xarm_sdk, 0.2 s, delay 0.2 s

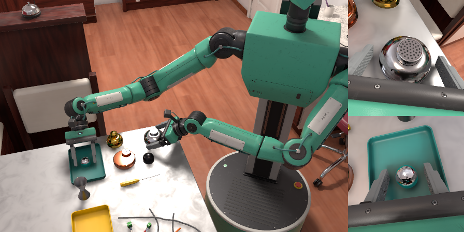R 606 -628 20, 60 42 -68, 57 -82 0, 59. L 389 -438 17, 5 -81 -59, -100 -8 2, 107. Camera 1344 13 1048, -70 -27 -66, -35 94 0
right.set_servo_cartesian([606.4, -627.8, 19.6, -179.7, -47.2, 34.8])
right.set_gripper_position(457)
left.set_servo_cartesian([389.4, -437.7, 16.8, 178.3, -54.1, -84.1])
left.set_gripper_position(829)

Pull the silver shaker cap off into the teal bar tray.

right.set_servo_cartesian([595.3, -634.7, 54.6, -179.6, -47.1, 34.8])
left.set_servo_cartesian([388.2, -423.0, 49.4, 178.4, -54.1, -84.1])
